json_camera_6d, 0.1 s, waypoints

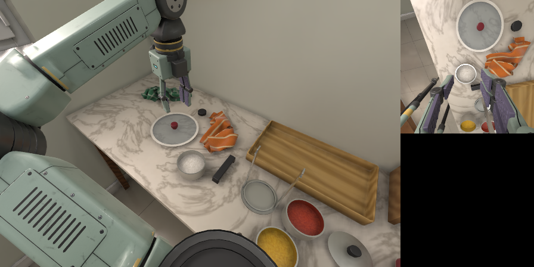R -70 -92 508, 0 69 73, 78 -45 43, 52. Base. Camera 1349, 0 -69 -73
{"arm": {"position": [-0.070, -0.092, 0.508], "rotation": [-0.620, -0.570, 0.539, 0.784, -0.451, 0.426], "gripper": 0.052}, "base": [0.000, 0.000, 0.000]}

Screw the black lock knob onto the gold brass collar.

{"arm": {"position": [-0.045, -0.109, 0.609], "rotation": [-0.524, -0.621, 0.583, 0.851, -0.383, 0.359], "gripper": 0.068}, "base": [0.000, 0.000, 0.001]}
